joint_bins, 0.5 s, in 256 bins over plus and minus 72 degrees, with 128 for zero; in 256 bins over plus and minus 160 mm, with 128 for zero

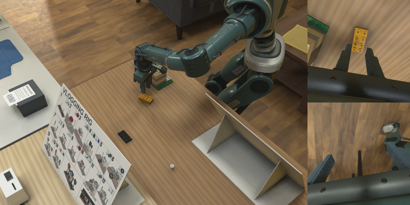R joints 55 84 -82 125 71 -70 -37, 308 -357 83, 0 -1 -100, -99 16 0, 110. L joints 84 69 -109 103 82 -67 21, 410 364 78, -1 0 -100, 27 96 0, 30. Torso joints 391. Base. Camera 51 1377 1144, 21 -65 -73, -95 -30 0

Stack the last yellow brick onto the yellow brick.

128 128 128 128 128 128 128 255 120 124 127 122 125 137 129 69 128 128 128 128
